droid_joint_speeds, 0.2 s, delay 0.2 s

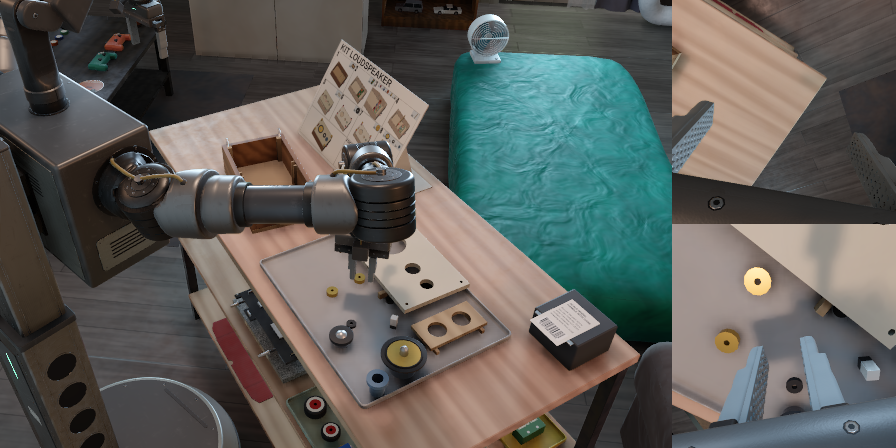R joints 110 62 -125 119 -71 1 -66, 421 -420 878, 0 1 -100, 51 -86 0, 28. L joints -39 140 44 100 -75 35 139, 503 383 1103, 0 0 -100, 0 100 0, 110. Torso joints 700. Base. Camera -399 -1089 1892, 57 52 -64, 68 -74 1

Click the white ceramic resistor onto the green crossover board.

[-0.08, 0.31, -0.02, -0.31, 0.04, -0.09, -0.39, 0.75, 0.00, 0.00, 0.00, -0.01, 0.00, 0.00, -0.01, 0.00, 0.000, 0.000, 0.000, 0.00]
